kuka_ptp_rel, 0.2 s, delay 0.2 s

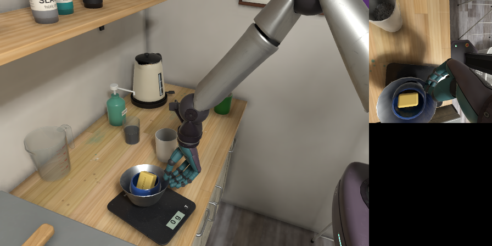R joints 35 56 25 98 -31 30 138, 543 -90 101, 46 51 -73, -49 -54 -69, 0, tips 17 40 123, 20 53 125, 6 52 125, -12 49 122, -28 50 109. Torso joints 807. Camera 325 434 681, 27 -78 -56, -93 -36 5

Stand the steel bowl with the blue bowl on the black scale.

PTP_REL {A1 0.05, A2 0.09, A3 0.06, A4 -0.03, A5 -0.17, A6 0.00, A7 0.12}
